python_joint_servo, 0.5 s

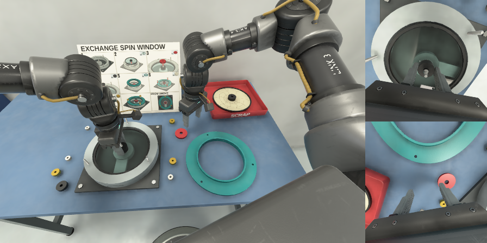R joints 109 31 -116 107 -70 10 -39, 512 -236 52, 0 -1 -100, -41 91 -1, 65. L joints 108 6 -112 102 -67 13 79, 486 55 55, 0 0 -100, -96 28 0, 40. Torso joints 652. Base. Camera 124 -30 526, 62 -26 -74, -39 -92 0
right.servo_j([1.895, 0.533, -2.033, 1.872, -1.215, 0.176, -0.687])
right.gripper.move(0.065)
left.servo_j([1.881, 0.113, -1.958, 1.782, -1.161, 0.230, 1.374])
left.gripper.move(0.040)
torso.move(0.652)
base.move(0.000, 0.000, 0.000)

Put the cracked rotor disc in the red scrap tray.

right.servo_j([1.834, 0.421, -1.986, 1.917, -1.204, 0.120, -0.519])
left.servo_j([1.883, 0.113, -1.957, 1.784, -1.163, 0.232, 1.376])
left.gripper.move(0.030)
